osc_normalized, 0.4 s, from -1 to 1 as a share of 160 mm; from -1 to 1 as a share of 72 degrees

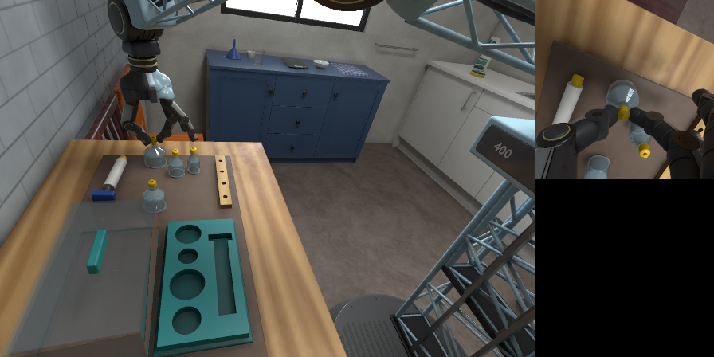R 851 -368 99, -3 -2 -100, -90 -43 3, 10, tips 0 -19 175, 30 95 177, 0 14 177, -30 97 175. Camera 683 320 486, -18 -79 -59, -98 12 14

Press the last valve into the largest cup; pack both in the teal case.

[0.002, 0.000, -0.012, 0.000, 0.000, 0.000, 1.00, 0.000, 0.063, -0.038, 0.000, 0.000, 0.000, 0.000, -0.082, -0.064, 0.000, -0.011, 0.002]
